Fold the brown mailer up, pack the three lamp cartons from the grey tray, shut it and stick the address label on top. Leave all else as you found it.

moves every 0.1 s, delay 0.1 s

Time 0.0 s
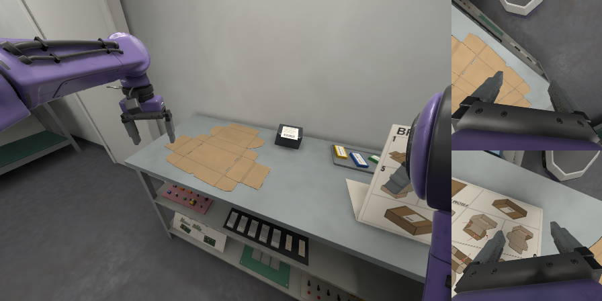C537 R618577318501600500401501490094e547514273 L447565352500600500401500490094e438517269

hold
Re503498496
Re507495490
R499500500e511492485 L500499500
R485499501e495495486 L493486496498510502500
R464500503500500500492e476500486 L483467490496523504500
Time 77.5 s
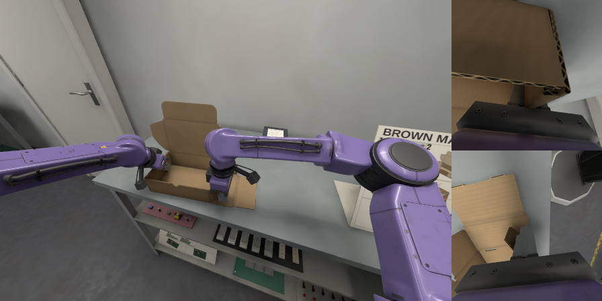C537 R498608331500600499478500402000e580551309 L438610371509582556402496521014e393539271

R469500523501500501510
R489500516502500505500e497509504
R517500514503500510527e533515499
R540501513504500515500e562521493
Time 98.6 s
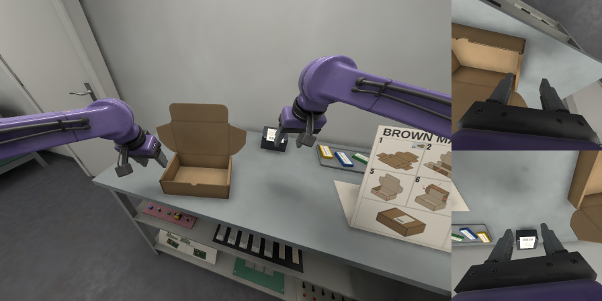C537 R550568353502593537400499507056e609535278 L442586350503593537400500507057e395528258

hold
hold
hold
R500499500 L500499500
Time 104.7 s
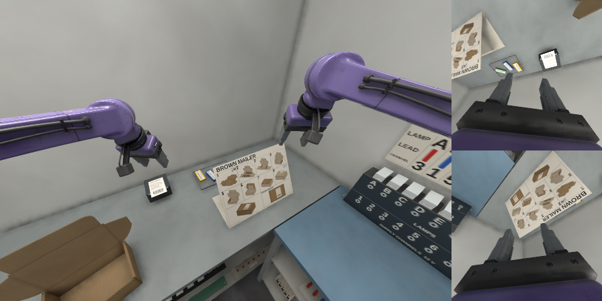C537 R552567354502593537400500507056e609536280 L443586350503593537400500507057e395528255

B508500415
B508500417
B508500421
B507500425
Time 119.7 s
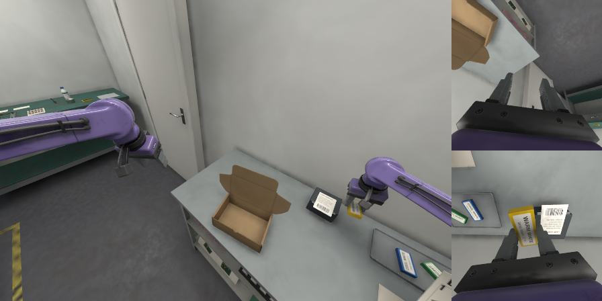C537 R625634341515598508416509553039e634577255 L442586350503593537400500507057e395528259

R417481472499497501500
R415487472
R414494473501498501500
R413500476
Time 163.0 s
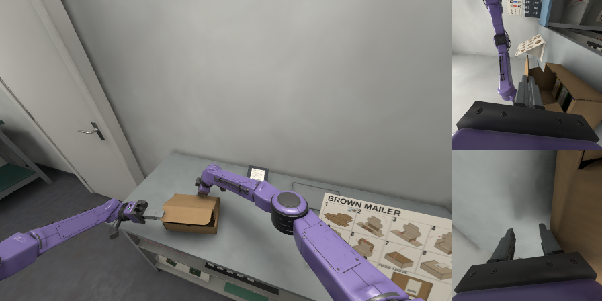C537 R464667384461588528492527404050e545597313 L441640334600500491501599517002e380591271

L501515508546499496500
L501515509546499496500
L501515510546499496500
L501515509544499496500
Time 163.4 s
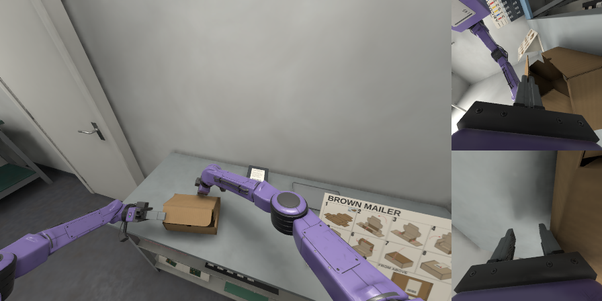C537 R464668384461588528492527404050e544597313 L441645336600500491505578563002e382596273

L501511507532499497500
hold
L501503502508500499500
hold
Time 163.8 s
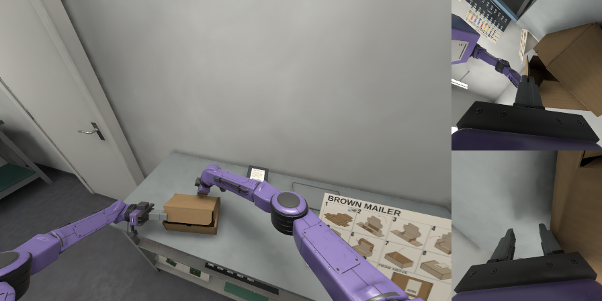C537 R464668384461588528492527404050e544597313 L442649339600501492507548587002e385600275

hold
L501500500499500500500
L500498499496500500500
L500497497491500500500
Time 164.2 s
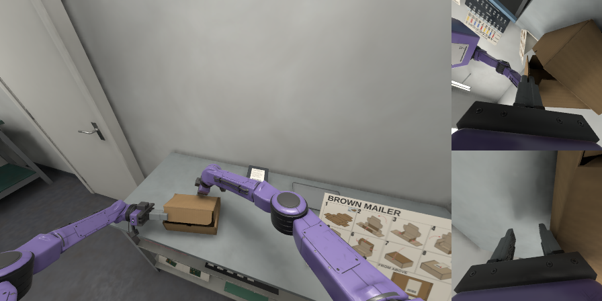C537 R464668384461588528492527404050e544597313 L442649339600501491507546588002e385600275

L500496497488500501500
L500495496487500501510
L500493497485500501507
L500493496484500501512
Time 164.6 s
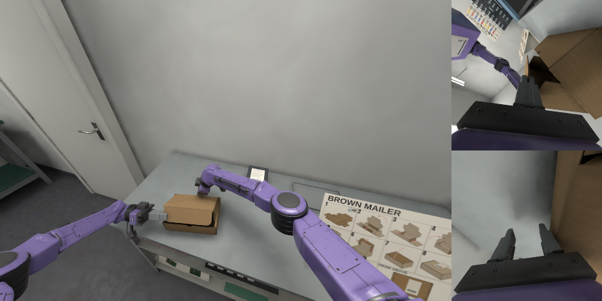C537 R464667384461588528492527404050e544597313 L442648338600501491507556583004e384599275

L500492497482500501500
L499492497482500501500
L491492499483499501500
L483493500485499501504
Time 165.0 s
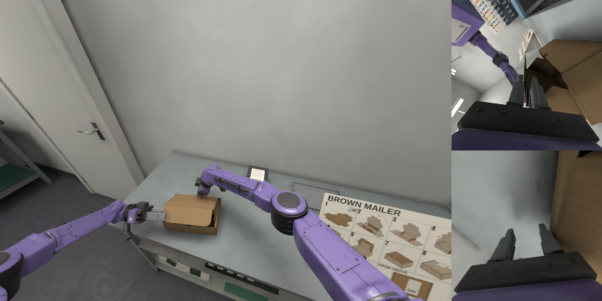C537 R464667384461588528492527404050e544597313 L442646337600500491506571571016e383597274

L476493501487500501500
L473492501490501503509
L473488499501503509500
L476481496514506515507
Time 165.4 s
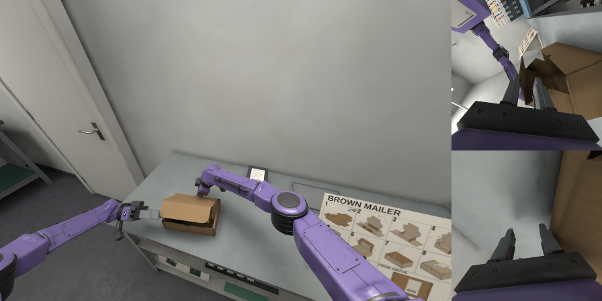C537 R464668384461588528492527404050e544597313 L435643337600500492505581559029e382595273

L483468497524509520500
L491457501529510523506e484464481
L498448506531510524500
L504446510532510525509
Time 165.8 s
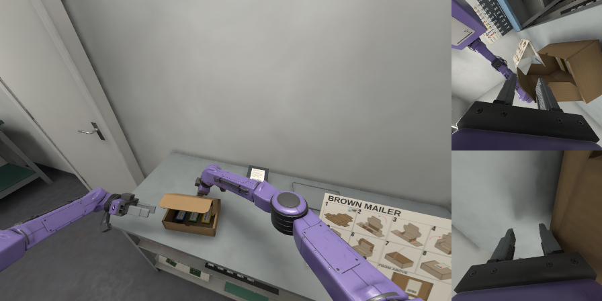C537 R464668384461588528492527404050e544597313 L429633337596525486494565576042e376583267

L513451513532510525500
L522460516531511524510
L533472519531511524500
L542482522531511524511
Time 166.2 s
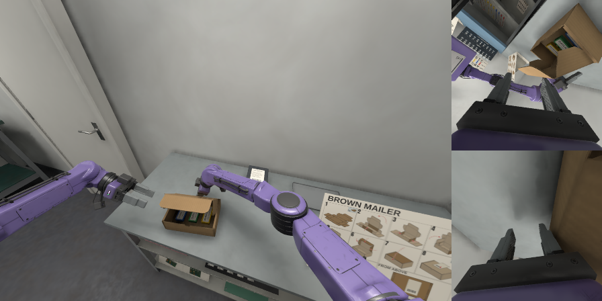C537 R464668384461588528492527404050e544597313 L433618341584554489491533594061e375574265

L548489523531510524500
L551493524531510524510e514482519
L553494525532510524500e517481521
L551494524530509523500e519481522
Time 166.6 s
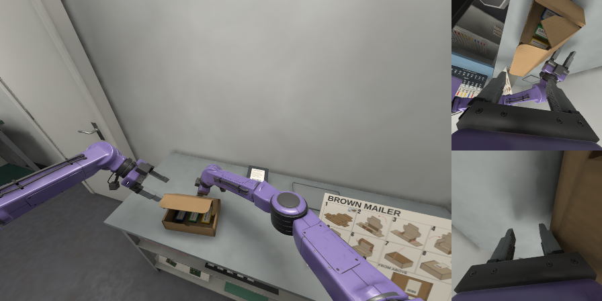C537 R464668384461588528492527404050e544597313 L446615347568574500497502600082e378569269

L538495518522507516500
L522497510513503509500
hold
hold
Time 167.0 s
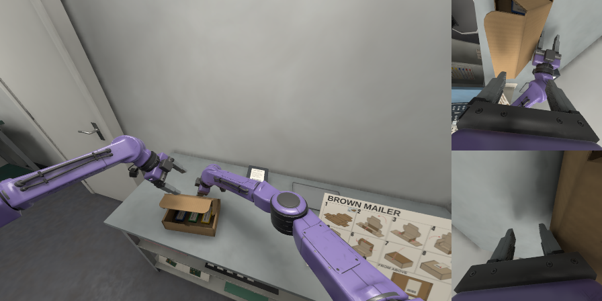C537 R464668384461588528492527404050e544597313 L459613354552584516508476597082e383564275

hold
hold
L500509495498502500500
L499517490497504500500
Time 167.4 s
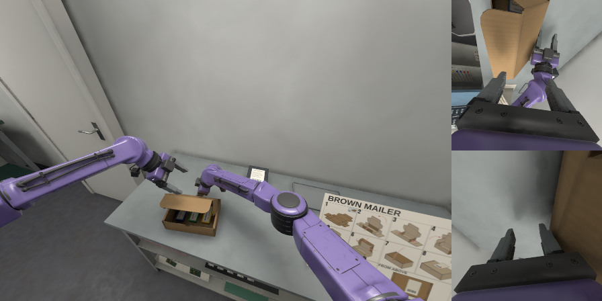C537 R464668384461588528492527404050e545597313 L460613354552584518508474596082e384564275

L499525487496505501500
L500527488496505501500
L505527492
L509526496
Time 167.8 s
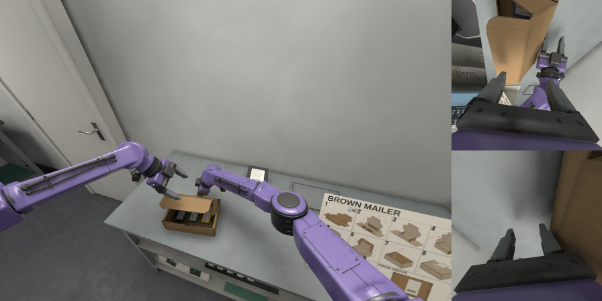C537 R464668384461588528492527404050e544597313 L459619351552585513512478597082e383565275

L509526494498501500500
L504526489497500500497
L500526485496500500500
L498527484495500501500e496510497
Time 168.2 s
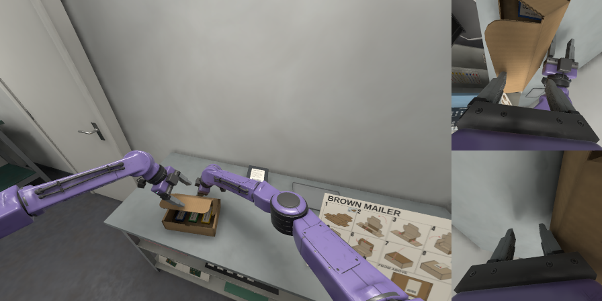C537 R464668384461588528492527404050e544597313 L461628349552585510514480597079e383568277

L498527484495500501500e498511500
L498529486495500501495
L498529488496500501500
L498529490497500500493
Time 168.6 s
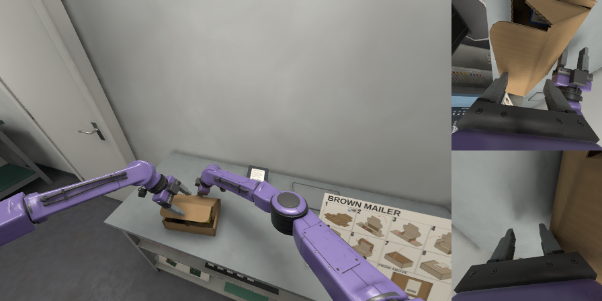C537 R464668384461588528492527404050e544597313 L461636344551586505514486598074e383571276

L499524494504500499500
L500518500512500498492
L500513504519500498500
L501510507522500497497
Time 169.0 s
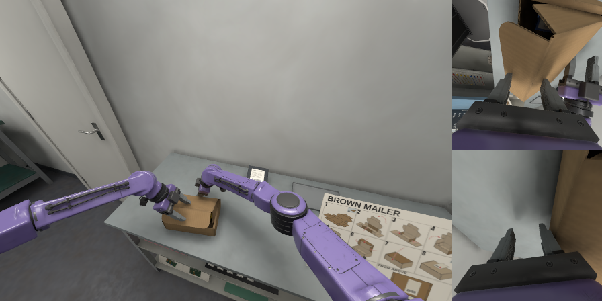C537 R464668384461588528492527404050e544597313 L461645341552585507514484598059e381574275

L501508510520500497500
L502508512517500497500
L501510509513500498500
L501512505512500498500e495511493
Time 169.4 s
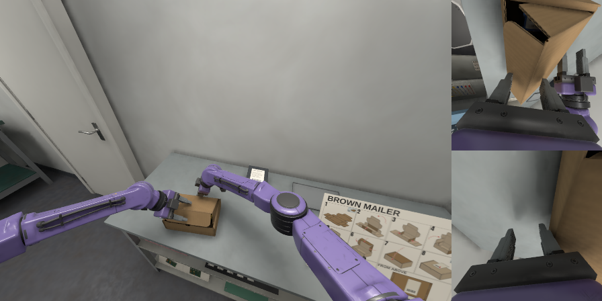C537 R464668384461588528492527404050e544597313 L461648344554580525513463592057e378576271

L500514501511500499500
L500514498509500499508
L499512494501500500500
L499511491491500501508
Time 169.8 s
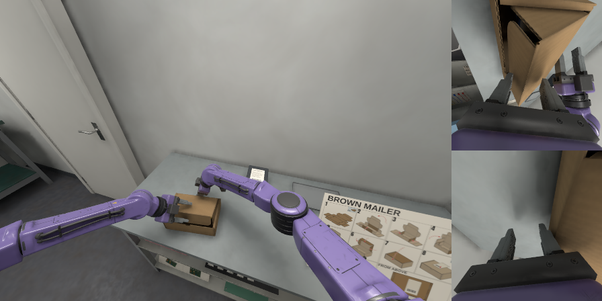C537 R464667384461588528492527404050e544597313 L461651344555576534513452587065e377579269

L498510488484500502500
L498510486480500503505
L498512486479500503500
L499515487480500503500
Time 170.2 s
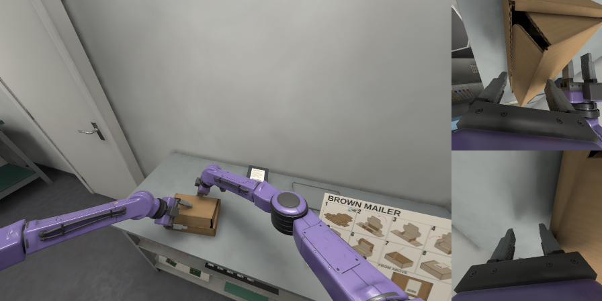C537 R464668384461588528492527404050e544597313 L460654341554581524513463592079e378579270

L499517489483500503500
L499518492487500502500
L500513495491500501500
L500508497495500501500
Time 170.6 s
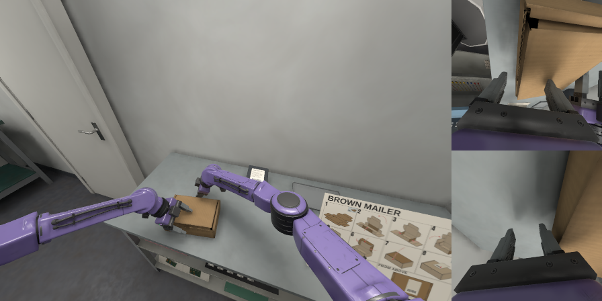C537 R464668384461588528492527404050e544597313 L460659338552585509514482597078e381579275

hold
hold
hold
R502479501 L499484499499500500497
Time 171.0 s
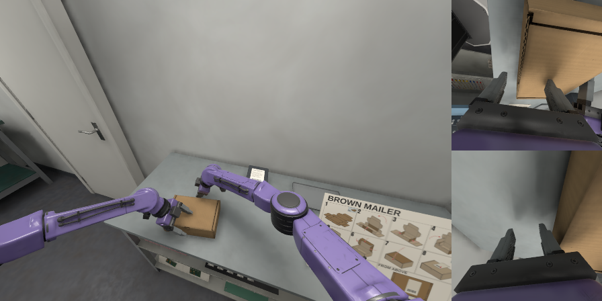C537 R464668384461588528492527404050e544597313 L460661337551586505514486598079e382579276

R505458501500500500490e519480509 L496466500499500500481e493490492
R515443498e537472511 L490451502
R526441491500500500490 L483448502500500500481
R537444486 L476448503
